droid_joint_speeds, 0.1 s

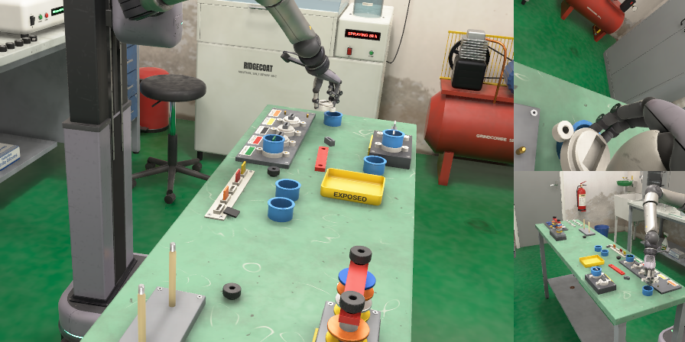R joints 113 15 39 93 -95 -13 40, 536 37 63, 0 0 -100, 70 71 0, 43, tips 13 11 105, 20 67 106, 5 67 105, -8 36 48. Torso joints 818. Base. Camera 579 -1645 576, -12 91 -40, 99 16 6

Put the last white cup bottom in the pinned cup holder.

[-0.60, 0.51, 0.90, 0.12, 0.76, -0.72, -2.21, 0.65, 0.000, 0.000, 0.000, 0.000, 0.000, 0.000, 0.000, 0.000, 0.000, 0.000, 0.000, 0.000, 0.001, 0.000, 0.000, 0.00]
